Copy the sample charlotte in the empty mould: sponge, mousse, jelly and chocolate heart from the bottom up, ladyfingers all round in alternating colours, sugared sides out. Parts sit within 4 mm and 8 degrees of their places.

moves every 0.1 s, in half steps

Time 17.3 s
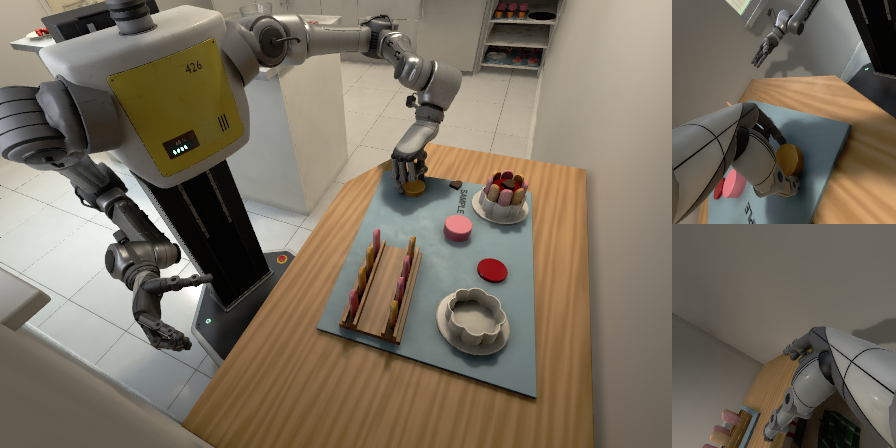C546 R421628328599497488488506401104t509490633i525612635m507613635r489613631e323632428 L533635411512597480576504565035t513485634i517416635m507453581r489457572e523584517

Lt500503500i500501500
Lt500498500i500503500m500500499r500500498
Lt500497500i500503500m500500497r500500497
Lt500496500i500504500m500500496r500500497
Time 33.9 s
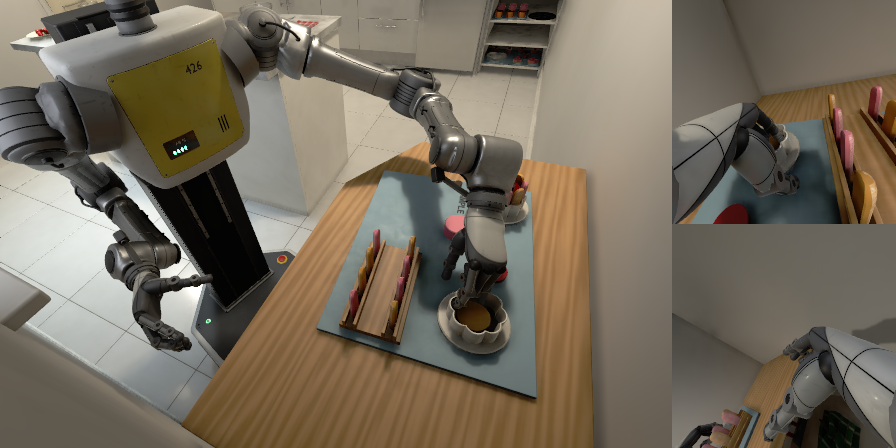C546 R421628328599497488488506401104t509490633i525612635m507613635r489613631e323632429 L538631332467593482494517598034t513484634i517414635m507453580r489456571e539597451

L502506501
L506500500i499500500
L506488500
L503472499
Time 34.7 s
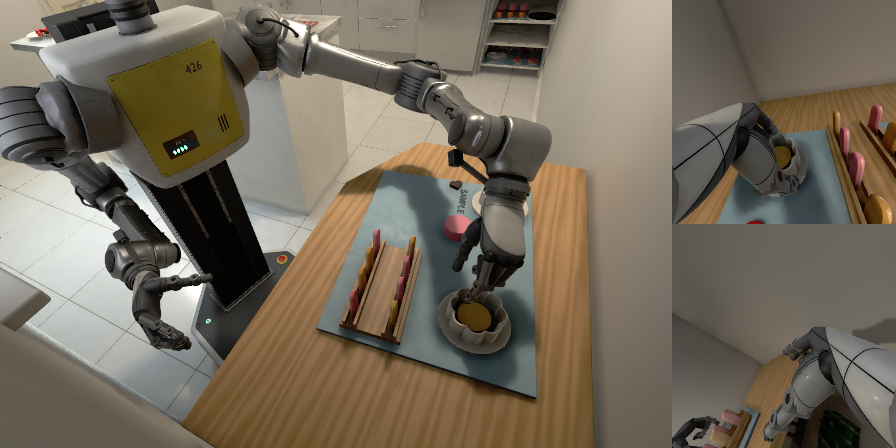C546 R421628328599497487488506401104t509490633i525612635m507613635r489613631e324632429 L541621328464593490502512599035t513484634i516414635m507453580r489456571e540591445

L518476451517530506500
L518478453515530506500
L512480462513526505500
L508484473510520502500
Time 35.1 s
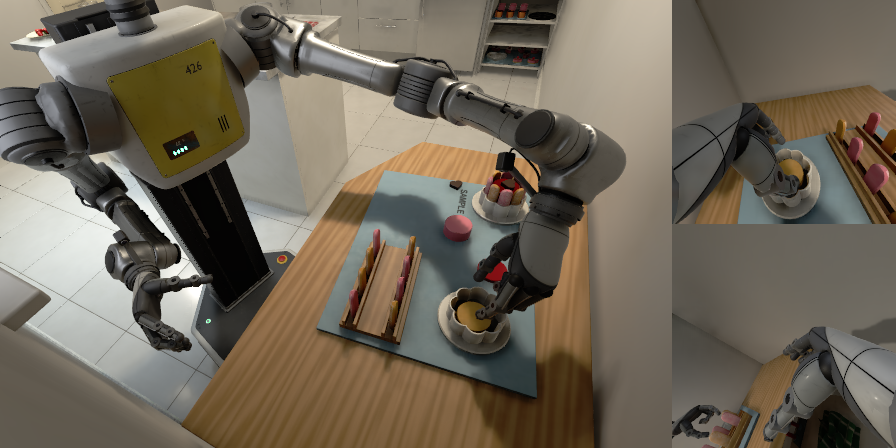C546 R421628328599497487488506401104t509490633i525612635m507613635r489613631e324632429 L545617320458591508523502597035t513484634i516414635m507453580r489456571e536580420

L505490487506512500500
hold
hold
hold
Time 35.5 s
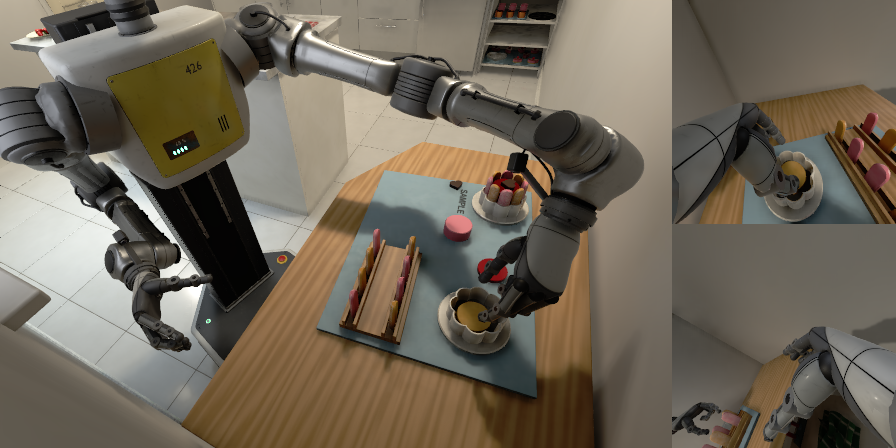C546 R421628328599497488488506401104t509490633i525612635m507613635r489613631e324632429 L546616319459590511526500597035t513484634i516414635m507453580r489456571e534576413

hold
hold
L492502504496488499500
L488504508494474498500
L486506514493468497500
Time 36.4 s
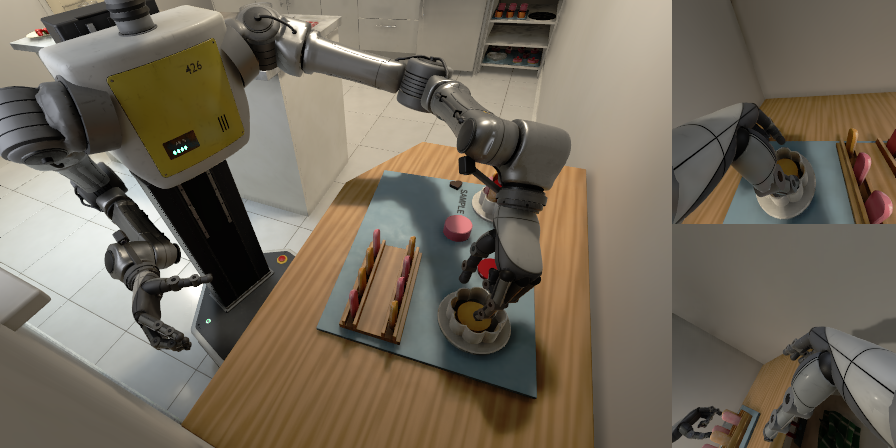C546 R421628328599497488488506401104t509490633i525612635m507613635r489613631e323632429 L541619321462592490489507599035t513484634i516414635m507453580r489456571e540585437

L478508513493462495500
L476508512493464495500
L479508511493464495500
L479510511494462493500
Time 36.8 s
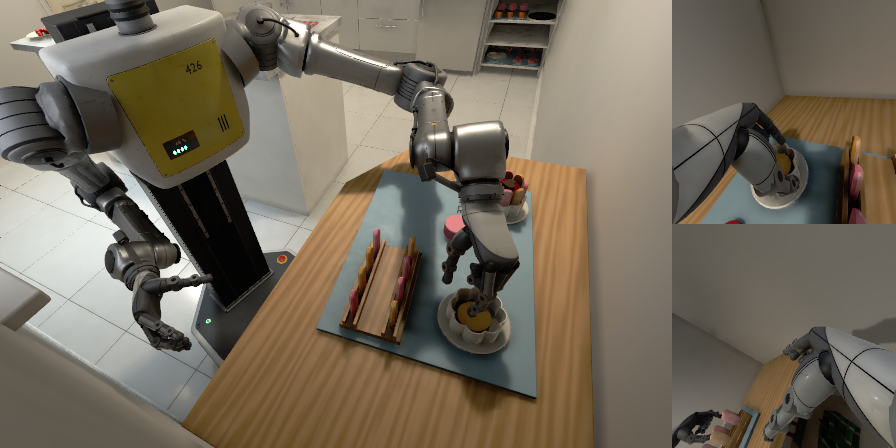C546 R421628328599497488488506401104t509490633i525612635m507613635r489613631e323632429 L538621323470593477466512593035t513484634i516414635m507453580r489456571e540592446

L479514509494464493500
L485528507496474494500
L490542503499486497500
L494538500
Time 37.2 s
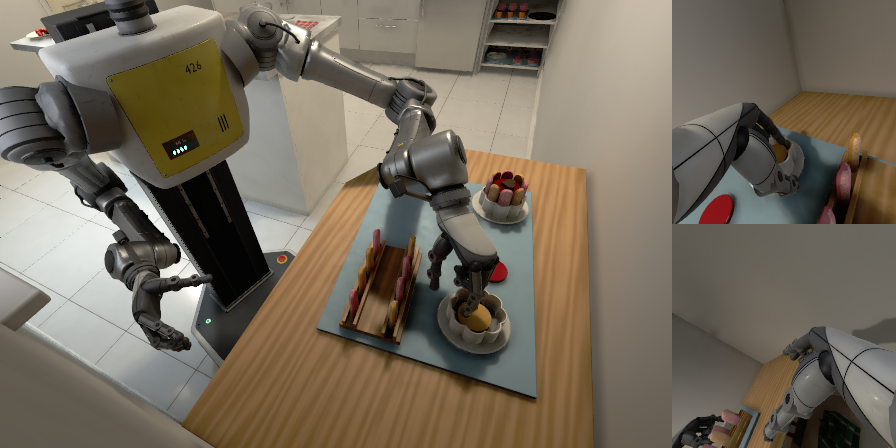C546 R421628328599497488488506401104t509490633i525612635m507613635r489613631e324632429 L535627324480593468446517583035t513484634i516414635m507453580r489456571e536603448

L494528498
L494518498
L494512500
L496506500
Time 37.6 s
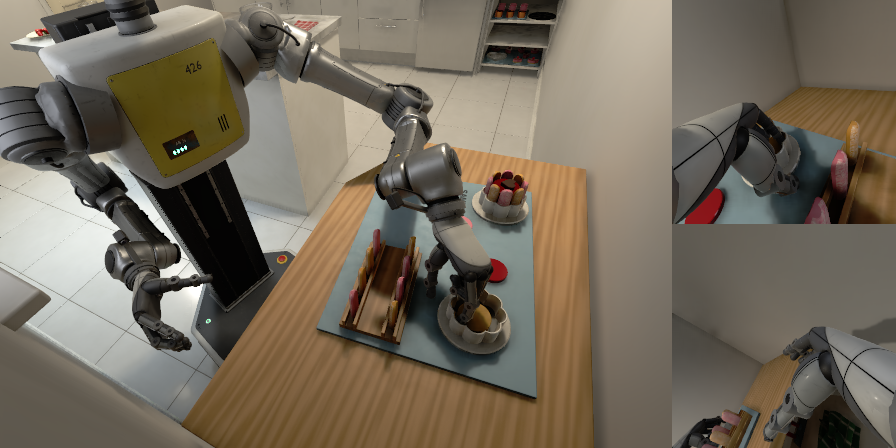C546 R421628328599497488488506401104t509490633i525612635m507613635r489613631e324632429 L534631324480593468446517582035t513484634i516414635m507453580r489456571e534606448

hold
L502504501i501501500
L504502501
L503502503i500501500
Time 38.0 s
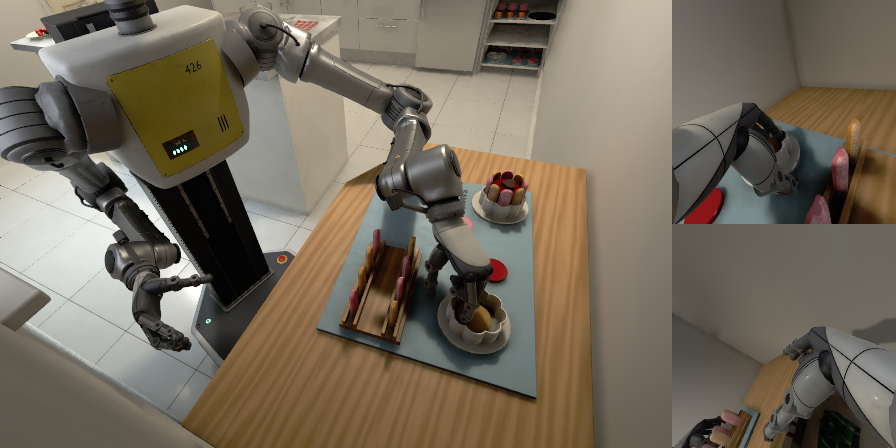C546 R421628328599497488488506401104t509490633i525612635m507613635r489613631e324632429 L534632324480593468446517582035t513484634i517414635m507453580r489456571e534606449

L503500503
Li499501500
hold
Li499502500
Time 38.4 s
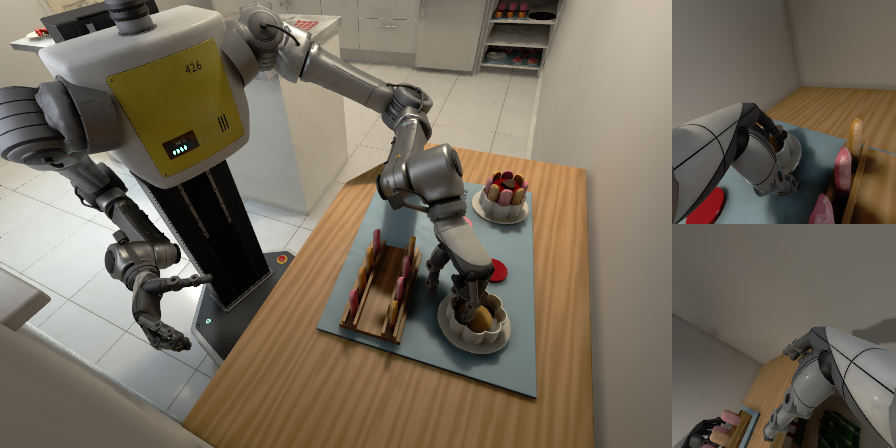C546 R421628328599497488488506401104t509490633i525612635m507613635r489613631e324632429 L535632324480593468446517582035t513484634i517414635m507453580r489456571e534606449

hold
hold
hold
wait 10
L497486501
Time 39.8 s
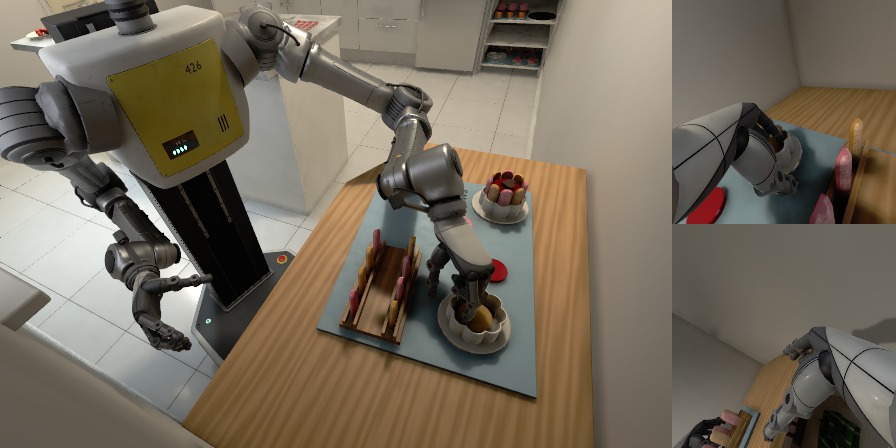C546 R421628328599497488488506401104t509490633i525612635m507613635r489613631e324632429 L535632324481593468446518582035t513484634i516414635m507453580r489456571e534606449

L497470501i500501500
L501454498501506503500
L503450497503512503500i500499500
L511460493504524506500
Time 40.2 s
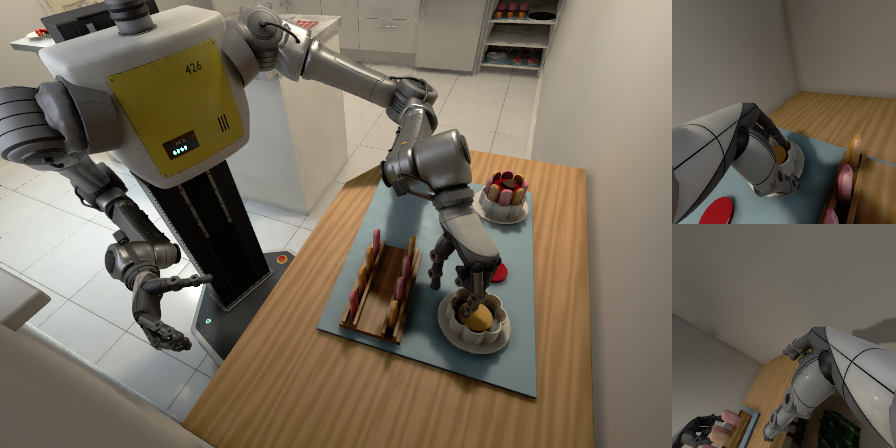C546 R421628328599497488488506401104t509490633i525612635m507613635r489613631e324632429 L535624324478593470449516585034t513484634i516415635m507453580r489456571e537600448

L516478491506532507500
L519486490506536507500
L517488489504538506500
L518486487504538506500
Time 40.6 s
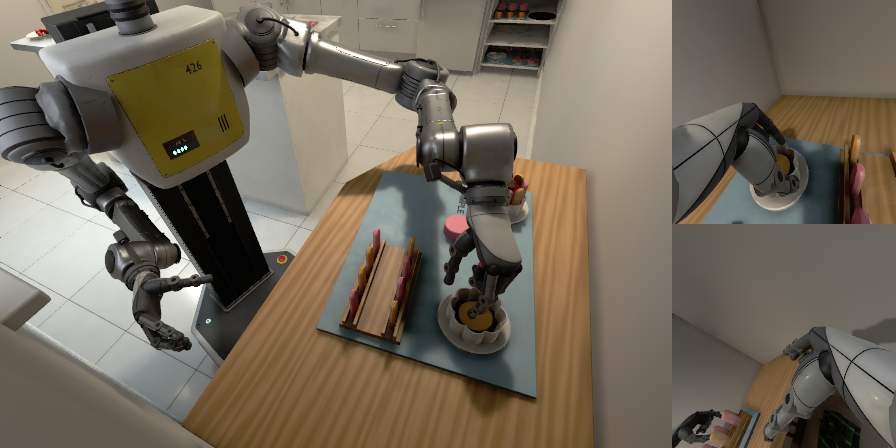C546 R421628328599497487488506401104t509490633i525612635m507613635r489613631e324632429 L538621322468592479469510595034t513484634i516414635m507453580r489456571e541588443

L517486489506538507500
L515486489507538505500
L515488489507536505500
L513488488507536503500
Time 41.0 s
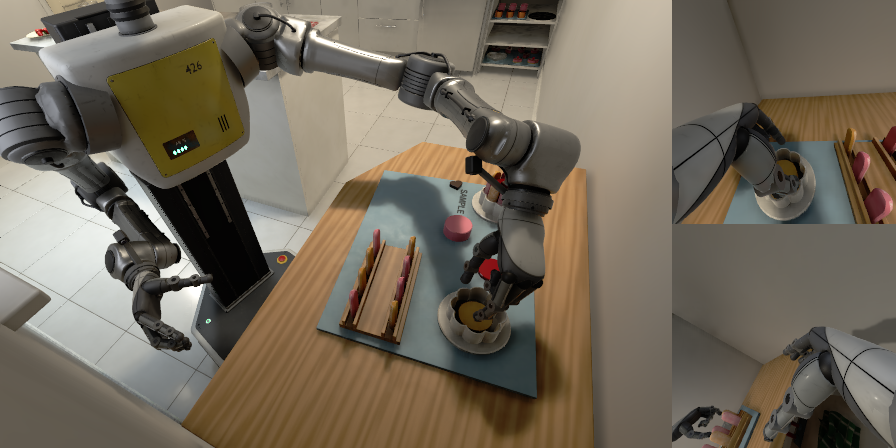C546 R421628328599497487488506401104t509490633i525612635m507613635r489613631e324632429 L542619320460591494497505600034t513484634i516414635m507453580r489456571e540581431

L513488488506538502500
L511490489506534502500
L507492492506526502500
hold
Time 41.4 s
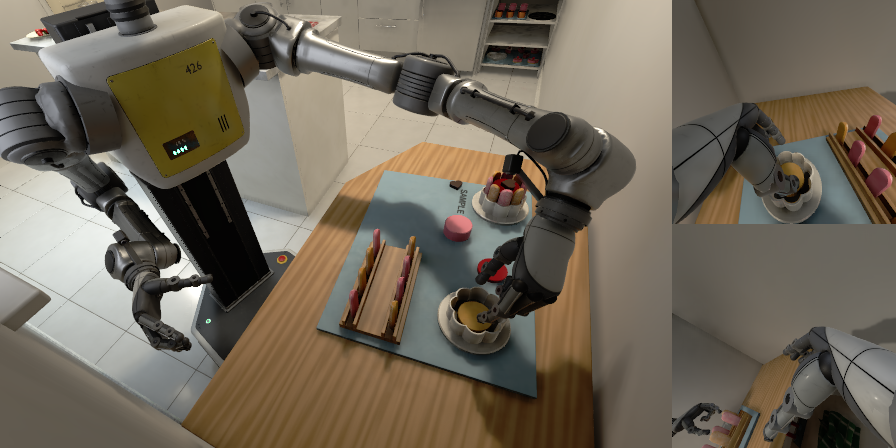C546 R421628328599497487488506401104t509490633i525612635m507613635r489613631e324632429 L545617318457590510524501597034t513484634i516414635m507453580r489456571e534575414

L500496500501504498500
hold
hold
hold
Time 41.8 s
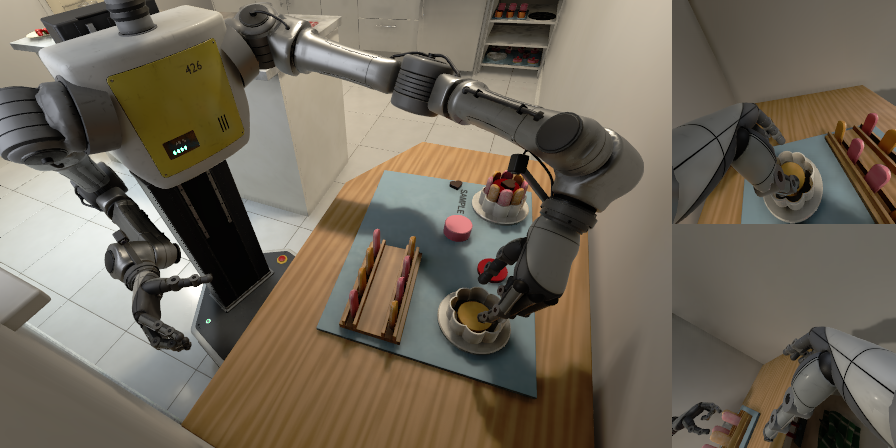C546 R421628328599497488488506401104t509490633i525612635m507613635r489613631e324632429 L545616318458590511526501597034t513484634i516414635m507453580r489456571e534575412

L499498519498502493500t500502500i501498500
L501498543495506485500t499506500i500494500
L502500569492510476500t499506500i500494500
L502500586488514468500
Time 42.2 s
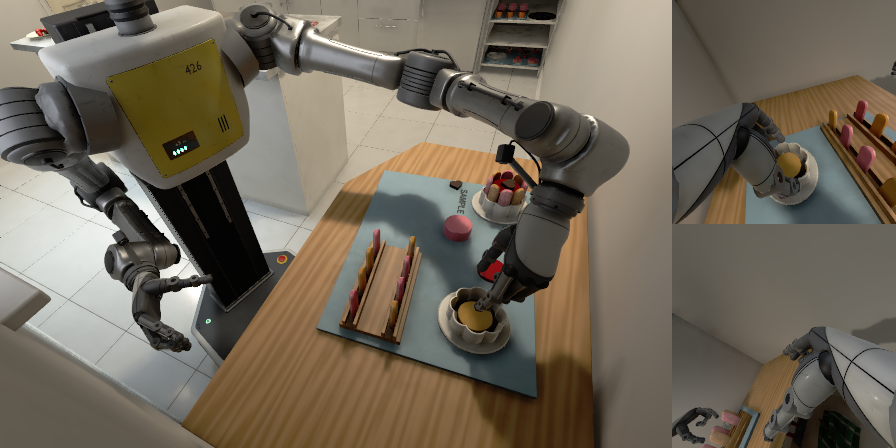C546 R421628328599496488488506401104t509490633i525612635m507613635r489613631e323632429 L546617326468594509530501595042t512489634i516409635m507453580r489456571e539577425

L504502598484516462500i500498500e535504628
L504502604483518460500t500501500e526502636
L502504608481520459500e515504638
L502506608479520460500
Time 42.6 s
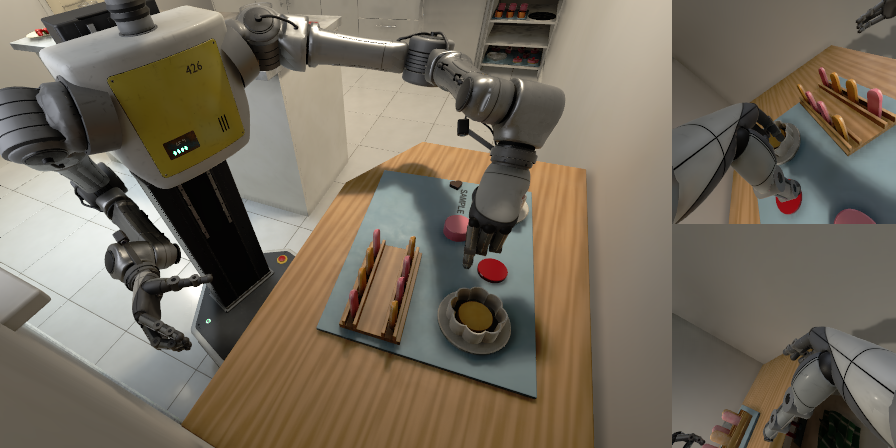C546 R421628328599497488488506401104t509490633i525612635m507613635r489613631e323632429 L549618348500600499543501590044t512491634i516407635m507453580r489456571e545578455

L503506606478520462500
L503512601478518462500
L503528582475518463500
L500544562477518466500
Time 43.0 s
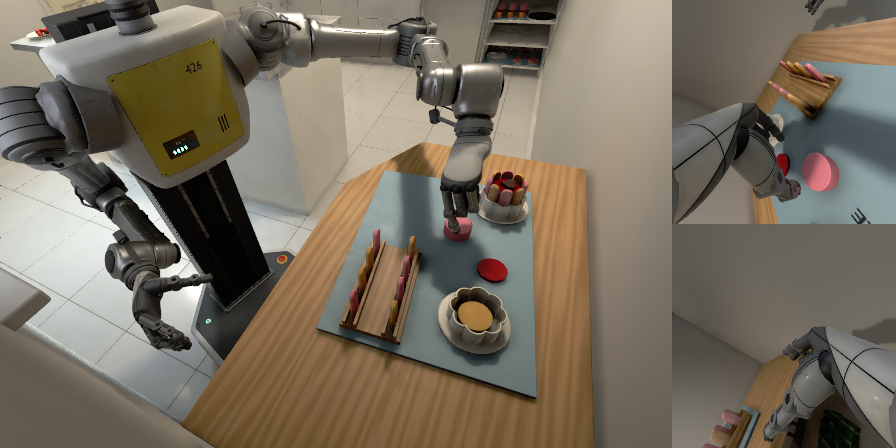C546 R421628328599496488488506401104t509490633i525612635m507613635r489613631e323632428 L551621369527594479555502583045t512491634i516407635m507453580r489456571e541578484

L497546535484514475500
L497538514489508485500
L497522503494504493500
hold
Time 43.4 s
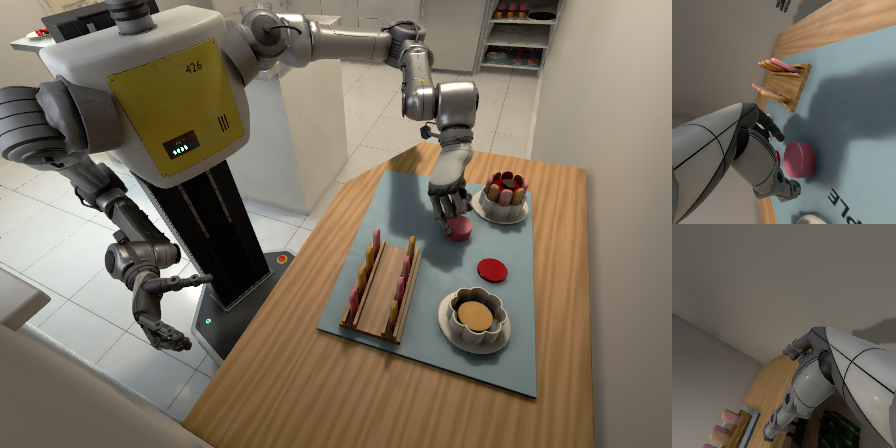C546 R421628328599497488488506401104t509490633i525612635m507613635r489613631e323632428 L551629373538587468562502579045t512491634i516407635m507453580r489456571e537583493

L498498499
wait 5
L498498499
hold
hold
L497504497
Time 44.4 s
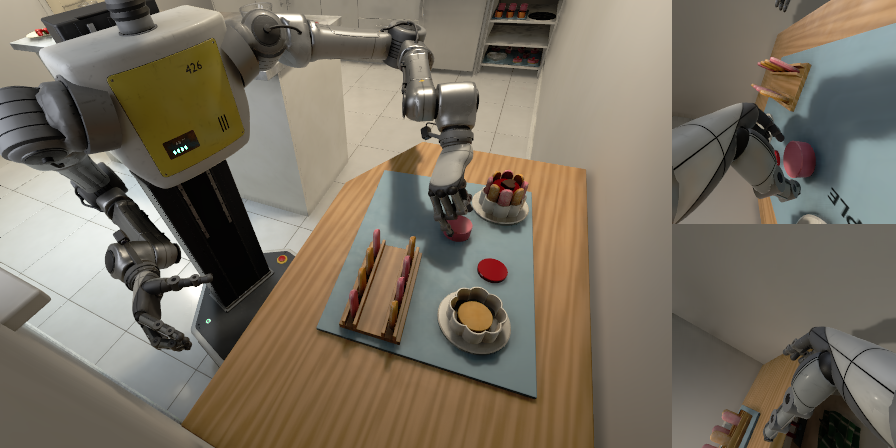C546 R421628328599497488488506401104t509490633i525612635m507613635r489613631e324632428 L551629373538587468562502579045t512491634i516407635m507453580r489456571e537583493

L496510492i500502500
L498512495t500502500i500501500
L496512499t500499500i500503500m500500499r500500499
Lt500501500i500501500m500501500r500501500
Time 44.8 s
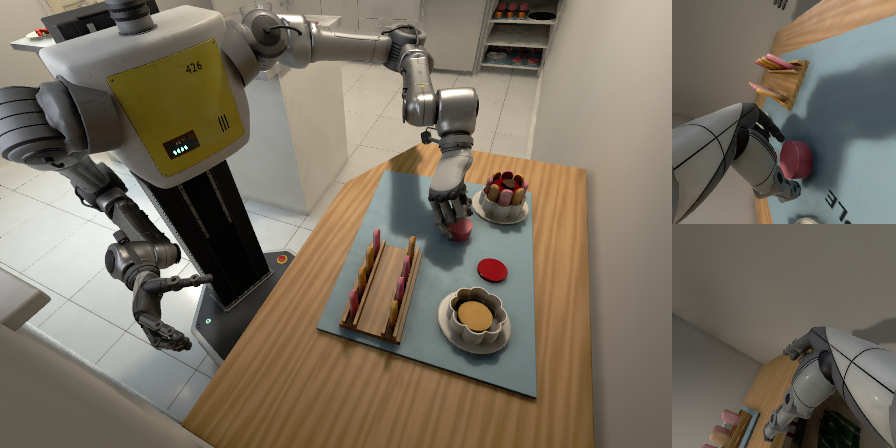C546 R421628328599497488488506401104t509490633i525612635m507613635r489613631e324632428 L551632372537587468562502579044t512491634i516409635m507453580r489456571e537585492

Lt500497500i500501500m500500501r500501500
L498498499t500499500i500503500m500500499r500500499
Lt500501500i500501500m500499500r500499500
Lt500498500i500504500
Li500505500r500500501
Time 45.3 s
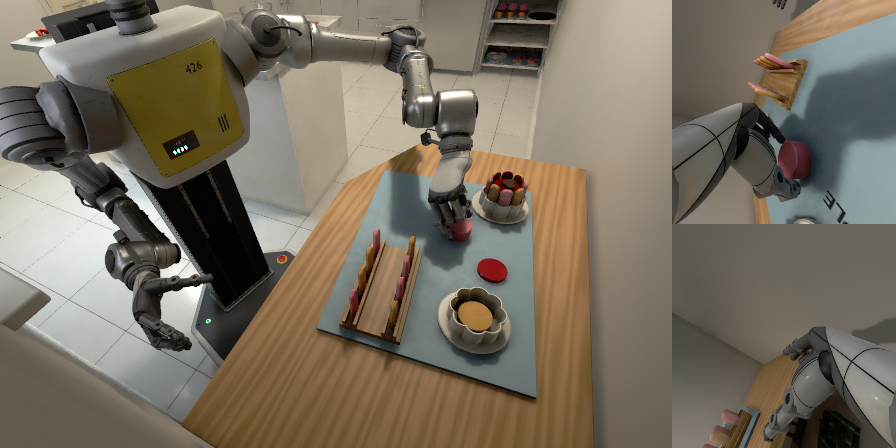C546 R421628328599497488488506401104t509490633i525612635m507613635r489613631e324632428 L551632372537587468562502579041t512490634i516413635m507453580r489456571e537585492

Li500505500
Lt500498500i500505500
Lt500498500i500505500
Lt500498500i500505500
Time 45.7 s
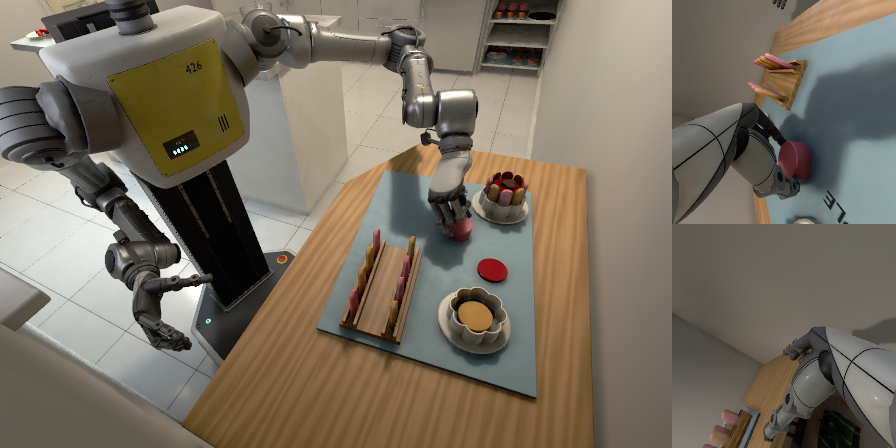C546 R421628328599497488488506401104t509490633i525612635m507613635r489613631e324632428 L551632372538587468562502579036t512488634i516419636m507452580r489457572e537585492

Lt500502500i500501500
Lt500499500i500503500m500501499r500500499
Lt500498500m500501497r500500497
Lt500497500m500500497
Lt500496500i500504500r500499498
Li500504499m500500499r500499499
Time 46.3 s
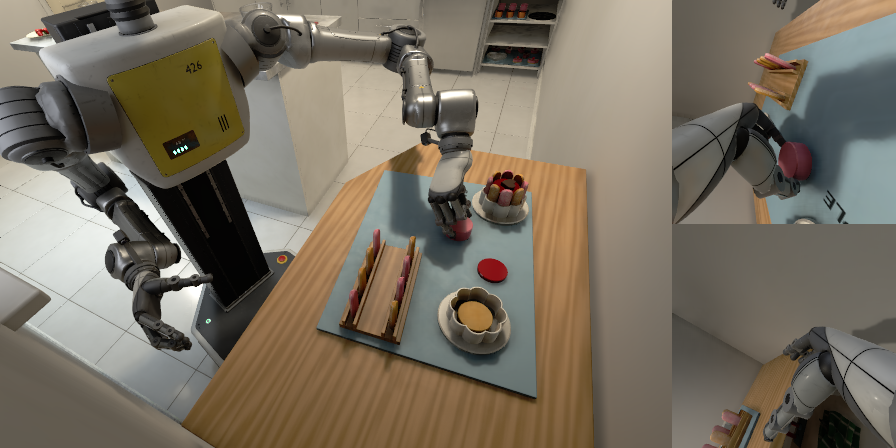C546 R421628328599497488488506401104t509490633i525612635m507613635r489613631e324632428 L551632372538587468562502579036t512488634i516420636m507453577r489456569e537585492

Lm500500499r500500499
Lr500500499
L497486501
L496468499500502500500
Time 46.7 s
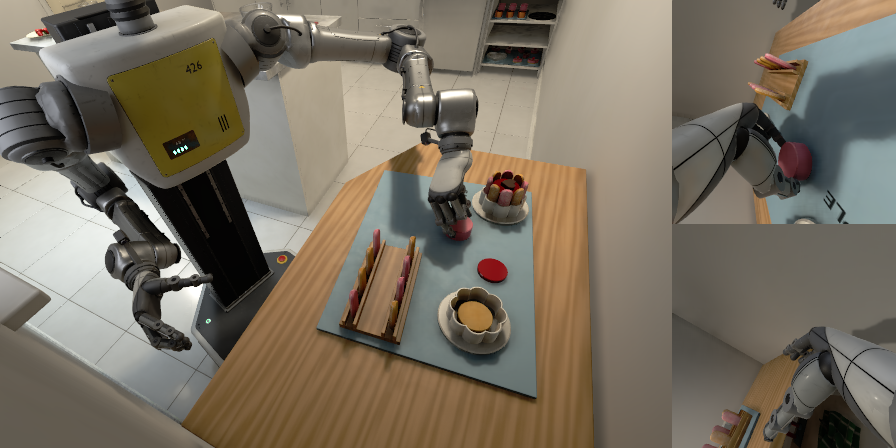C546 R421628328599497488488506401104t509490633i525612635m507613635r489613631e324632428 L551632372538587468562502579036t512488634i516420635m507453576r489456567e537584492

L495448490500506500500
L493432472500514500500
L492436448500522500500
L487456420502526501500
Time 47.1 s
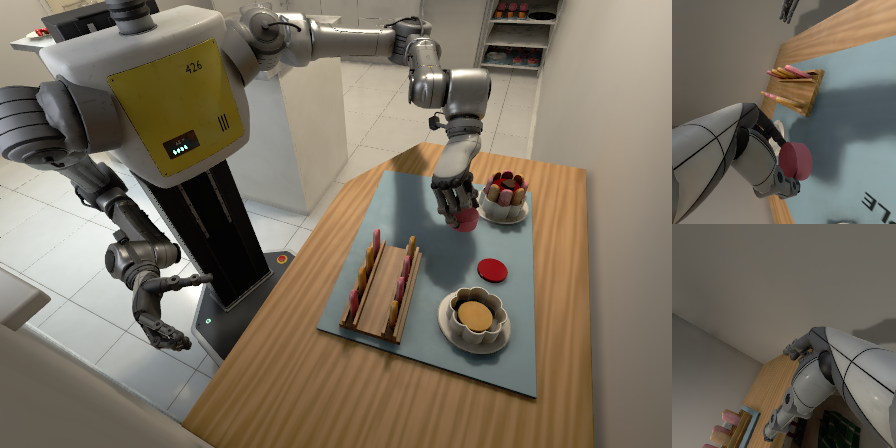C546 R421628328599497487488506401104t509490633i525612635m507613635r489613631e324632428 L550619366534587465569502572036t512488634i516420635m507453576r489456567e540579485

L485478403502526501500
L484490394500524500500
L484496396498524499500
L482496395498524499500
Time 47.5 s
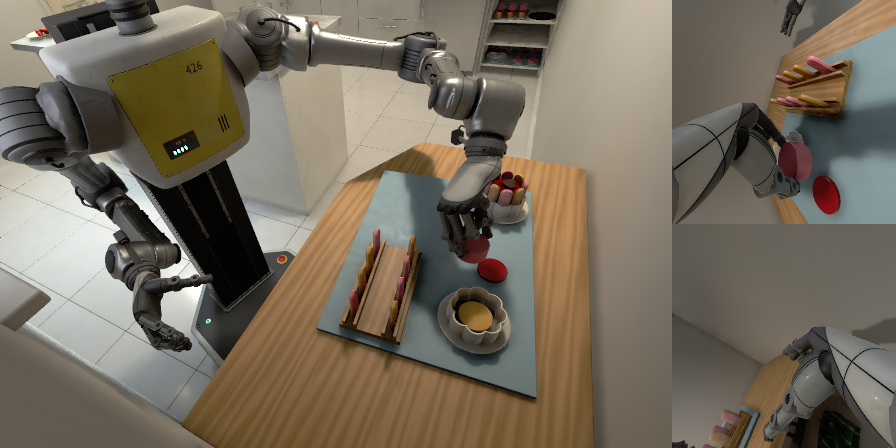C546 R421628328599497487488506401104t509490633i525612635m507613635r489613631e324632429 L548617346527588460580502559036t512488634i516420635m507453576r489456567e544582461

L482496399500522500500
L484496405500520500500
L488502425499516497500
L490512452499510497500
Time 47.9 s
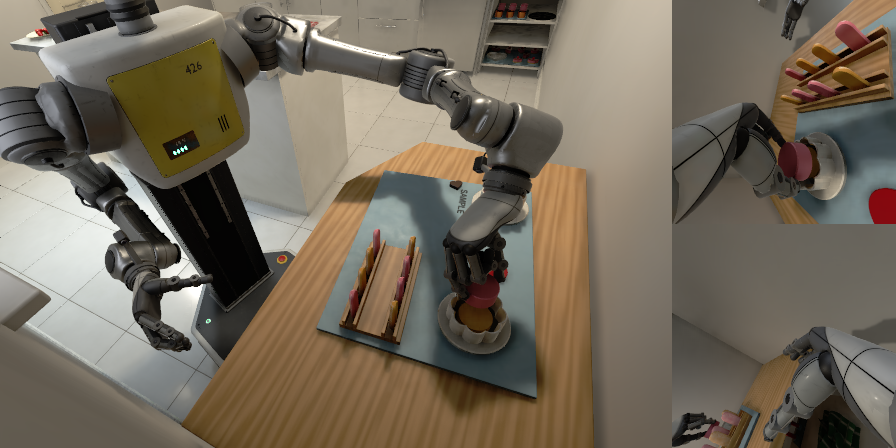C546 R421628328599497487488506401104t509490633i525612635m507613635r489613631e324632429 L544617323519588456590502544036t512488634i516420635m507453576r489456567e541582437

L496512477
L498506495
hold
hold
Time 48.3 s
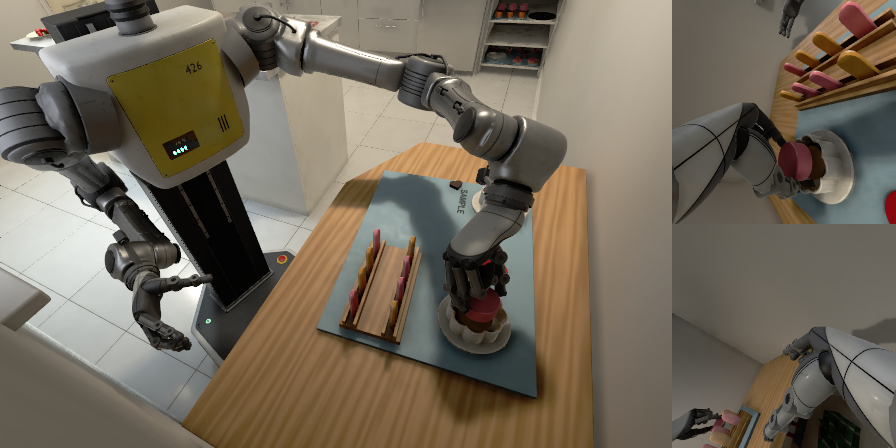C546 R421628328599497488488506401104t509490633i525612635m507613635r489613631e324632429 L544619320519587455591502542036t512488634i516420635m507453576r489456567e540583434

hold
hold
L499512502e500500500
L501526503500502500500
L501526503t500496500i501503500
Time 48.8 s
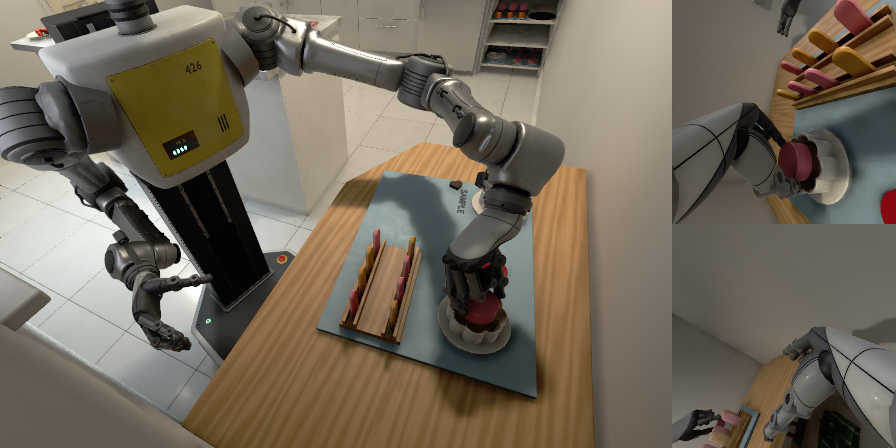C546 R421628328599497488488506401104t509490633i525612635m507613635r489613631e324632429 L544622320519587455591502542036t512488634i516420635m507453576r489456567e540584434

L497520501t500496500
L497510501t499496500
L497502501t499496500
Lt499496499
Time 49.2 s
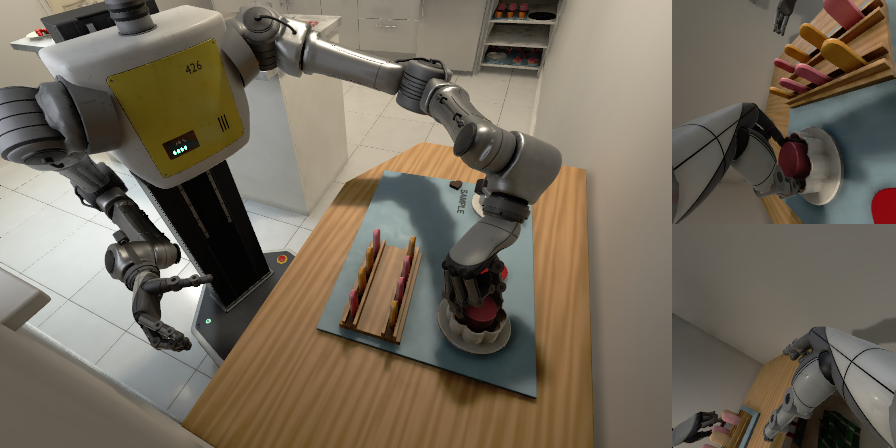C546 R421628328599497488488506401104t509490633i525612635m507613635r489613631e324632429 L544626320519587455591502542035t512488634i517420636m507453576r489456567e540586434

Lt499496499
Lt499497500i500503500
Lt500499500i500501500
Lt500500501i500499500
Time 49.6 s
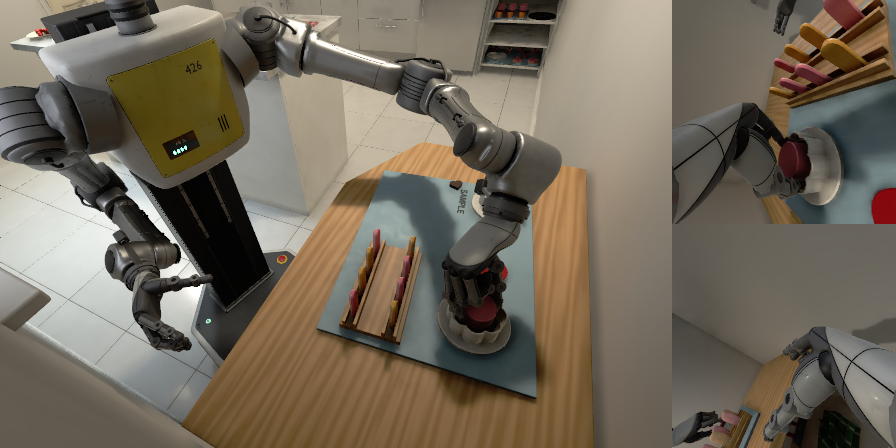C546 R421628328599497488488506401104t509490633i525612635m507613635r489613631e324632429 L544626320519587455591502542036t512488634i517420636m507453576r489456567e540586434

Lt500501500
Lt500501500i500499500
Lt500502500i500499500
Lt500502500i500498500
Lt500501500i500496500m500500501r500500501
Lt500499500i500494500m500500503r500501503
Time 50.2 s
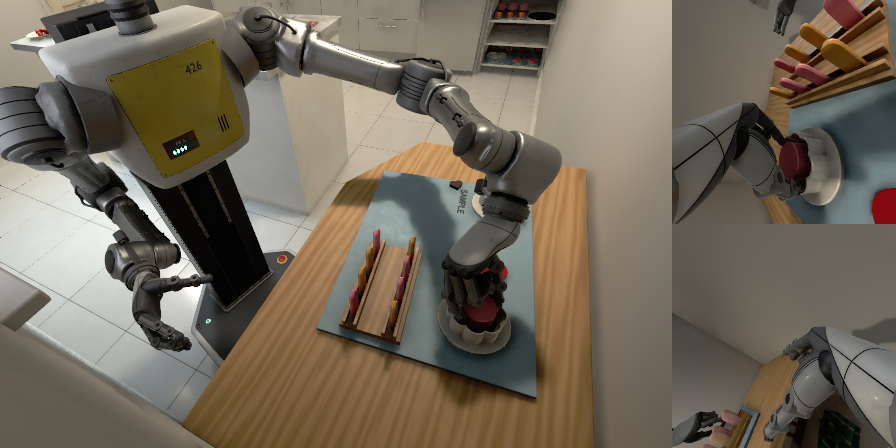C546 R421628328599497488488506401104t509490633i525612635m507613635r489613631e324632429 L544626320519587455591502542039t512490634i517417636m507453576r489456567e540585434

L497492501
L497486501t500498500r500500502
L497478501
L498474499t501498500m500500501
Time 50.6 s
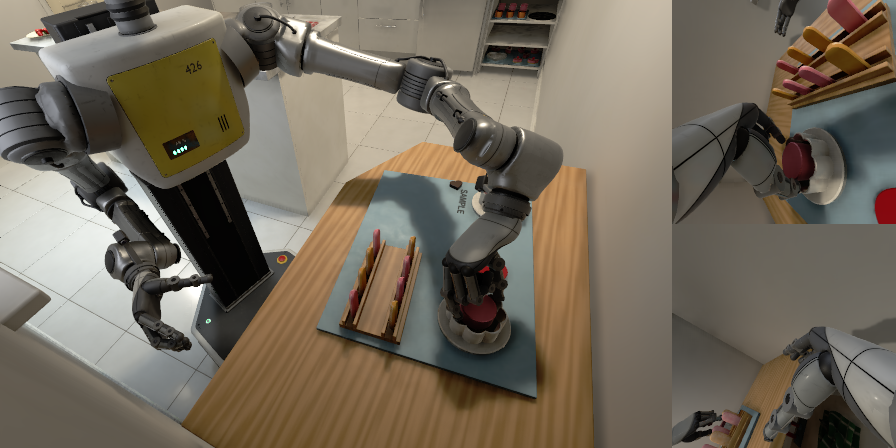C546 R421628328599497488488506401104t509490633i525612635m507613635r489613631e324632429 L544624320519587455591502542040t512489634i516412636m507453579r489457570e540584434

L498472499t501498500
L497474501r500500501
L497484501
L499494502
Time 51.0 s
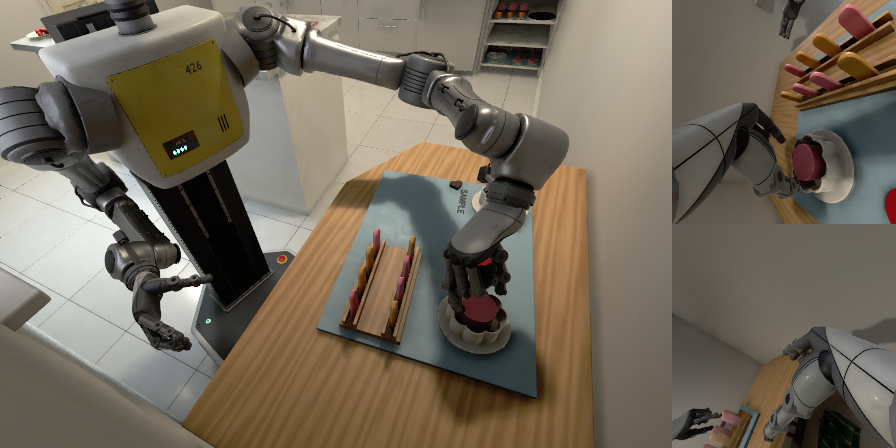C546 R421628328599497488488506401104t509490633i525612635m507613635r489613631e324632429 L544619320519587455591502542038t512487634i516412636m507453580r489456571e541582434

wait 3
Li500499500
Lt499505501i499493501
Lt498514501i500484501
Lt497519499i500481498
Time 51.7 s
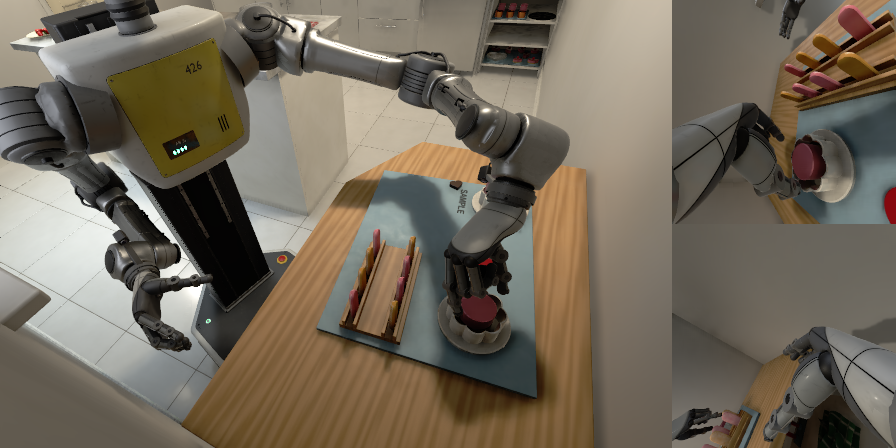C546 R421628328599497488488506401104t509490633i525612635m507613635r489613631e324632429 L544619320519587455591502542050t511493635i516402637m507453580r489456571e541582434

Lt498517498i501485497
Li500493498
hold
hold
